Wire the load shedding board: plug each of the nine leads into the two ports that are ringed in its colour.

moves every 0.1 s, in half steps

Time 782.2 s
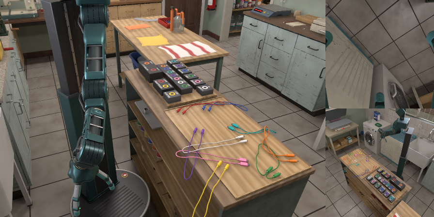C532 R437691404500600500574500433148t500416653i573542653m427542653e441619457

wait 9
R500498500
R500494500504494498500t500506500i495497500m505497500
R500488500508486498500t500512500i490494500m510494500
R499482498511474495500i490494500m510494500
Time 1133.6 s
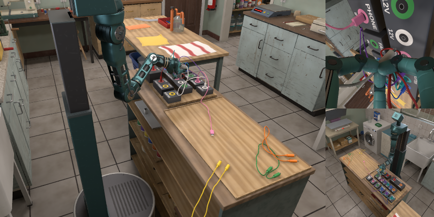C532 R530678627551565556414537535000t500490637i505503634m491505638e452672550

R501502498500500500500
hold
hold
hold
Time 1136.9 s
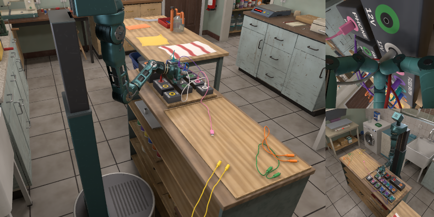C532 R531687628552563558414537536010t500485636i511506634m489506635e450673547

R499492497t500491500
R499488497t500494500m497502501
R498482495t500497499
R493470491
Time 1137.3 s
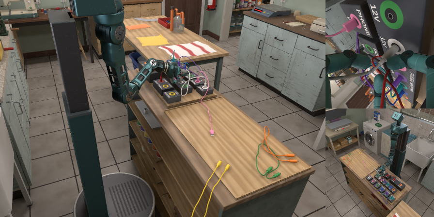C532 R530684627552563558414537536027t500476636i517510637m482511637e450673547

R487458484t500501500m501500500
R480442479
R479436477
R487460484t500502500
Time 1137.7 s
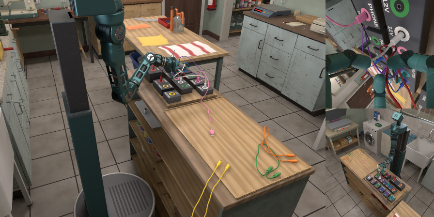C532 R526672623552563558414537536026t500477636i518510637m482510637e449673546

Rt500502500
R502500501t500502500
hold
hold
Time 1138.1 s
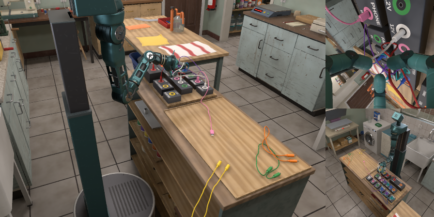C532 R526671622552563558414537536024t500479636i518510637m482510637e449673546

hold
hold
hold
hold
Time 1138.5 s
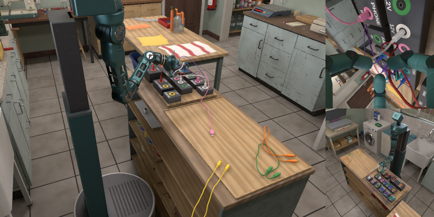C532 R526671622552563558414537536024t500479636i518510637m482510637e449673546

R494494517
R487490534
R484490541
R484490541
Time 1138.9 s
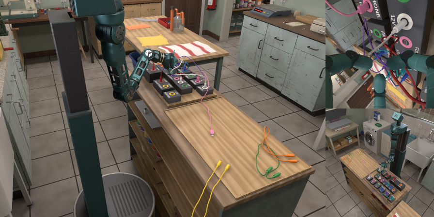C532 R524669628552563558414537536024t500479636i518510637m482510637e451672551

R484490541
R487488538
R493492523
hold
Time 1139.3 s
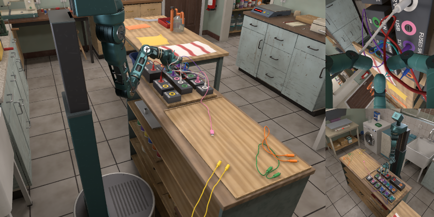C532 R521667635552563558414537536024t500480636i518510637m482510637e452671557

hold
hold
hold
R507502492499496502500
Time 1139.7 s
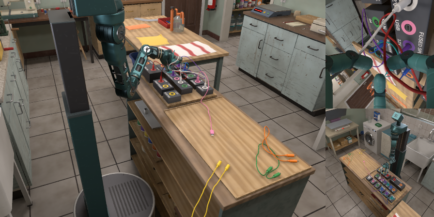C532 R521667635552563558414537536024t500480636i518510637m482510637e452671557

R514502486497490503500
R510504480495482507500
R502506479494474510500
R493506478491470512500
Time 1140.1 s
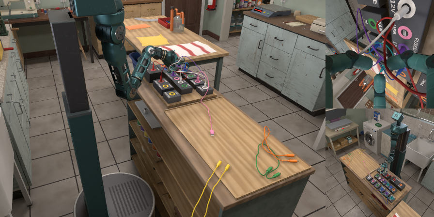C532 R523668632541567562409534523024t500480636i518510637m482510637e454671553

R489506479491468512500
R485506479490468513500
R483504478490468513500
R483502478490466513500
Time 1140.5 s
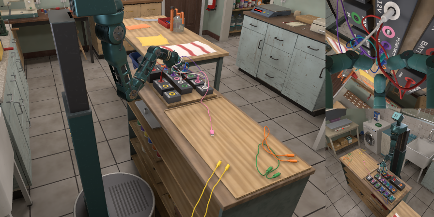C532 R519670627519575564403526498024t500480636i518510637m482510637e456671551

R482502476490466513500
R480502473492466514500
R479502472492466514500
R479500472491466512500
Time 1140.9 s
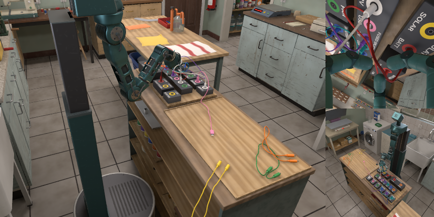C532 R514670621495579561405515472024t500480636i518510637m482510637e461671551

R479498472491468512500
R477496470490468513500
R480496469490468513500
R484496470490468513500
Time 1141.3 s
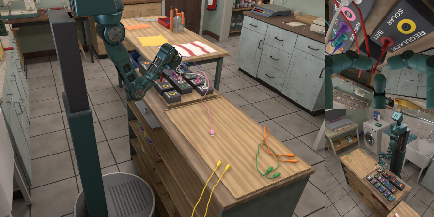C532 R508670614474582551414504449024t500480636i518510637m482510637e467669552

R485496473491472512500
R489496479495480509500
R492496486496486505500
hold
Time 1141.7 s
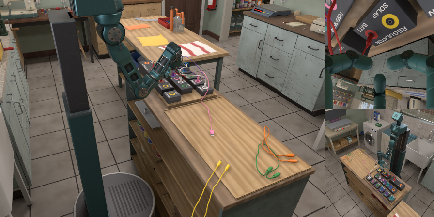C532 R506669609461582542424496436024t500480636i518510637m482510637e473667552

R499500497499498502500
hold
R500500500
R499498504
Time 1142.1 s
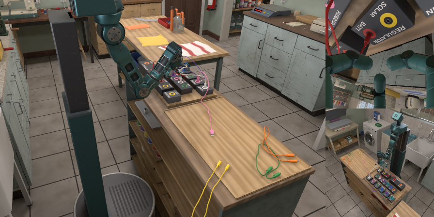C532 R505669609460582541424495435024t500480636i518510637m482510637e473667552

R487488512500502496500
R475476525500504494500
R467468530501504492500
R464466533502504490500
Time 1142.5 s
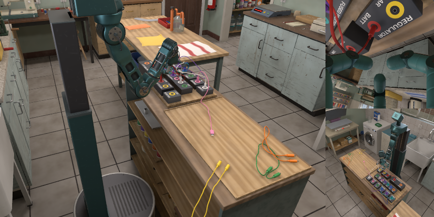C532 R501664613464583542423499436024t500480636i518510637m482510637e472667555

R463472535500504489500
R465480534500504489500
R468486533501504492500
R472492528500502494500
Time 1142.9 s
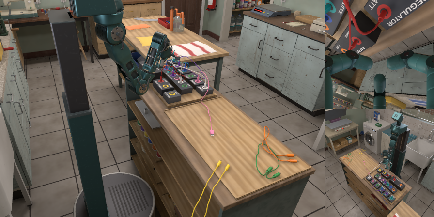C532 R493660621472586543421505439024t500480636i518510637m482510637e469666561

R477494521500502494500
R483496515
R493498508501500498500
R499500502501500498500
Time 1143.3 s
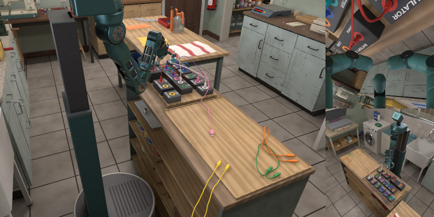C532 R490659624475586544421508439024t500480636i518510637m482510637e467666563

hold
hold
R488502504500492500500
R475504510501484498500
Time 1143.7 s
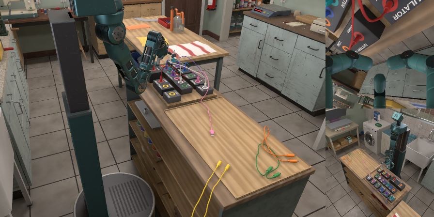C532 R489659625474586543422508438024t500480636i518510637m482510637e466667563

R465504512501478498500
R461506513503472499500
R461506513503470499500
R461506513503470499500
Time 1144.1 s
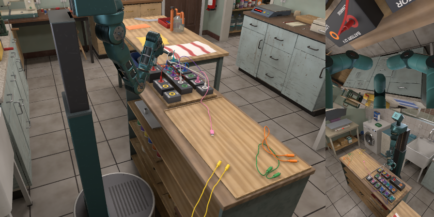C532 R481660627468586539436510424024t500480636i518510637m482510637e464667563

R463506513501472498500
R465506512501472498500
R470506510503476499500
R477504508503480499500
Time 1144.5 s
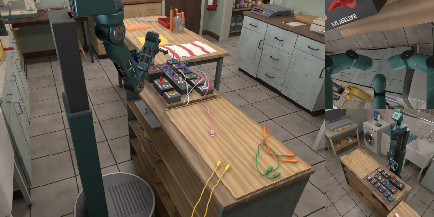C532 R473662630462586532453512413024t500480636i518510637m482510637e463667564

R488502504
hold
hold
R514478492507504498500t500498500i502501500m498501500
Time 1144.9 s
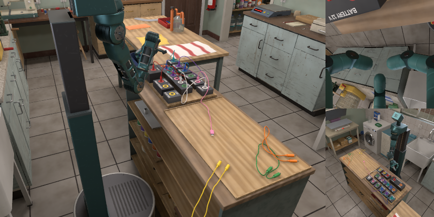C532 R471662630460586531457512411024t500480636i518510637m482510637e463667564

R530462484510510497500
R559480469501528503500
R586508456492546510500
R591522447489556513500
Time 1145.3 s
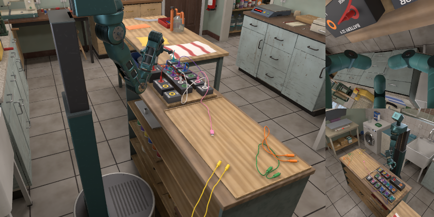C532 R484658624466585539440512421028t500478636i519511637m481511637e467666562

R584524443489558513500
R578526436487558510500
R575526433487558506500
R572526429486558503500
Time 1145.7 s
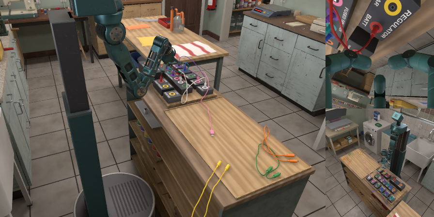C532 R502664611478586545411501454028t500478636i519511637m481511637e468668555

R569526426485560501500
R567524427483560500500
R564524428481558499500
R561524431482558497500
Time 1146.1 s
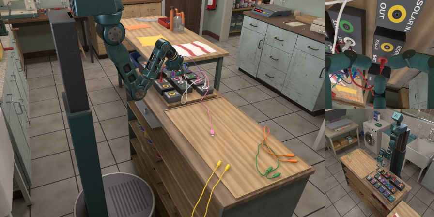C532 R517669595496591541400497497028t500478636i519511637m481511637e467669551

R559522431482558497500
R558520433479558498500
R558520433477558500500
R556522434474556501500
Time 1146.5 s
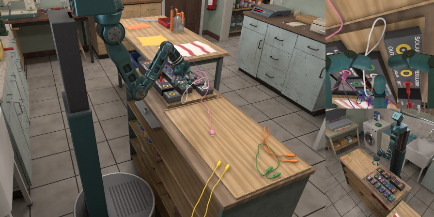C532 R530674579511596526408500540028t500478636i519511637m481511637e469668551

R556522434472554500500
R555522436467552502500
R554520437464550505500
R554520437461548506500
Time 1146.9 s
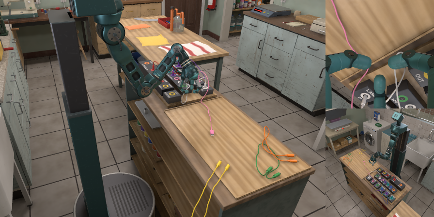C532 R542679564514599498431511571028t500478636i519511637m481511637e476665554

R554520437460548508500
R553522435461548506500
R556524427464548503500
R555526418471548497500
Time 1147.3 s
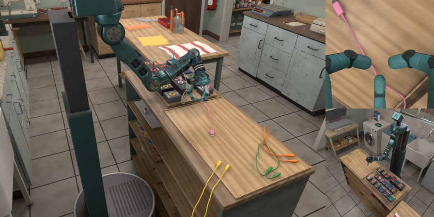C532 R554684548502594467459531586028t500478636i519511637m481511637e489658557

R550530410476548491500
R542536403482544485500
R535538404488540482500
R523542425496530483500
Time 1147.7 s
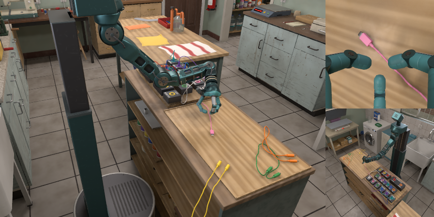C532 R564691527496589454494545589028t500478636i519511637m481511637e501650552

R511540450499518485500
R501524475501510492500
hold
R499500502
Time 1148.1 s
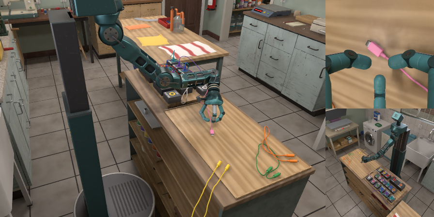C532 R565696520498589455505545589028t500478636i519511637m481511637e502649549

hold
hold
hold
R499522485
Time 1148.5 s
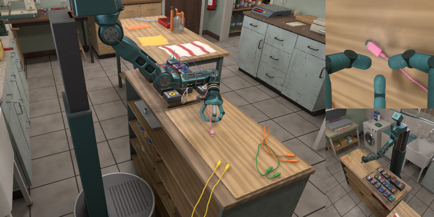C532 R565697520498589455505545589028t500478636i519511637m481511637e502649549

R499542470500502500500
R499544476
R500534489
R501524498
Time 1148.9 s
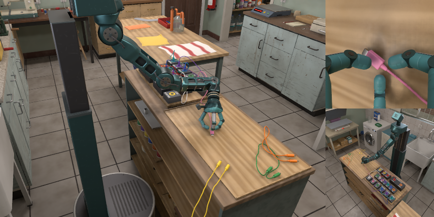C532 R565706515497589455506545589028t500478636i519511637m481511637e503649547

R500514500
R499506502
R499506502
hold
hold
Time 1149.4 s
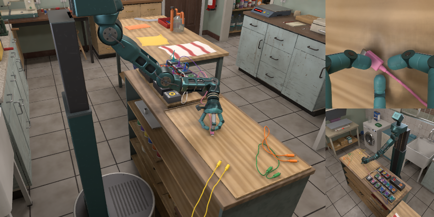C532 R565706515498589455506545589027t500478636i519511636m481511636e504648547

Rt500506500i496498501m504498501
hold
hold
Rt500504500i496498500m504498500
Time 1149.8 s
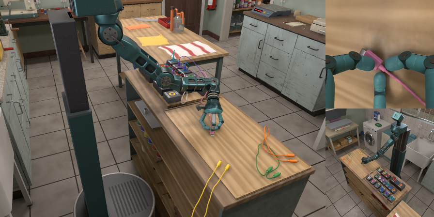C532 R565707516498589455506545589018t500483636i515509636m485509636e504648547

Rt500503500i496498500m504498500
Rt500501500i499499500m501499500
Rt500501499i497499499m503498499
Rt500504497i495497496m506497496
Rt500506496i492495494m508495494
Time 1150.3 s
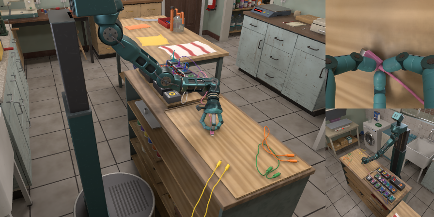C532 R565707516498589455506545589010t500486635i511507635m489506636e504648547

hold
R498500499t500503499i494497496m506497496
R500496500t500501501i496497498m505497497
R500490500t500499502m504498498
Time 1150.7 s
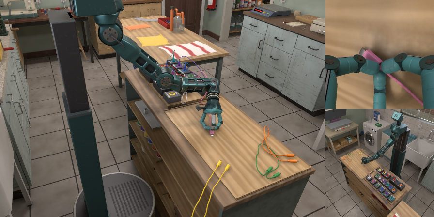C532 R565707515497589455505545589005t500490632i510506634m490506635e504648547

R500486500
R500482500t500501501i496497498m504498498
R501476498
R500470500m505497497
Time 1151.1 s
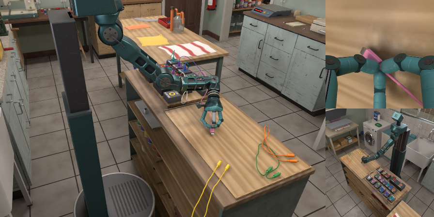C532 R565703515498589455506545589004t500490634i509505635m491505635e503649547

R500464500t500502500i495497497
R500472500t500502499
R498488499
Rt500502499i494497496m506497496
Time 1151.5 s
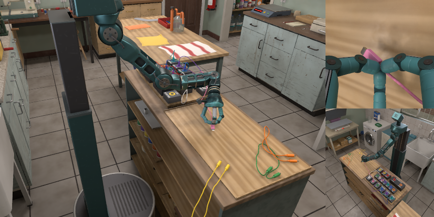C532 R565697515498589455506545589003t500491634i509505636m491505636e502650547

R500500500
hold
R502494501t500501500
R500484500e500484500
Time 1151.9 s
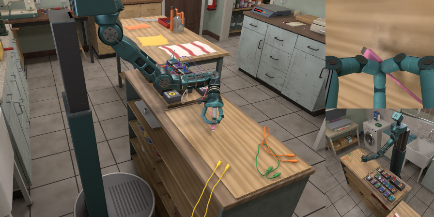C532 R565697515497589455506545589003t500492634i509505636m491505636e502650547

R500470500e500468500
R500456500e498460499
R500450500e498460499
R498456499e498462499
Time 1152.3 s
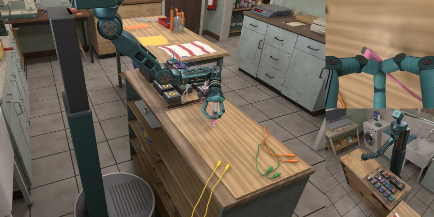C532 R565688515498589455505545589003t500492634i509505636m491505636e502642547

R498462499e498462499
R500460500e500460500
R500460500e500460500
R500460500e500460500
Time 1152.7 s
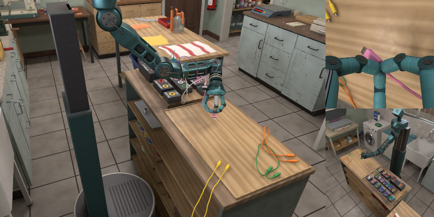C532 R565679515498589455506545589003t500492634i509505636m491505636e502633547

R500462500e500460500
R500466500e500460500
R499480502e500466500
hold
